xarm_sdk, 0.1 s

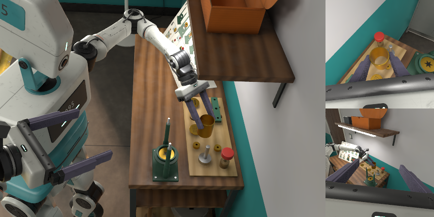R 330 -170 535, 46 85 -27, 87 -49 -7, 128. L 521 320 157, 60 -29 -74, -43 -90 0, 58. Base. Camera 624 -578 1154, -21 65 -73, 93 37 7
right.set_servo_cartesian([329.9, -169.9, 534.6, -165.6, -73.9, 46.8])
right.set_gripper_position(850)
left.set_servo_cartesian([521.4, 320.3, 157.4, -179.8, -41.9, -25.7])
left.set_gripper_position(387)
base.move(0.0, 0.0, 0.0)

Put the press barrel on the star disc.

right.set_servo_cartesian([329.6, -170.1, 534.6, -165.6, -74.0, 46.8])
left.set_servo_cartesian([499.9, 276.2, 185.8, -179.7, -41.9, -31.8])
left.set_gripper_position(320)
base.move(-0.3, 0.0, 0.0)
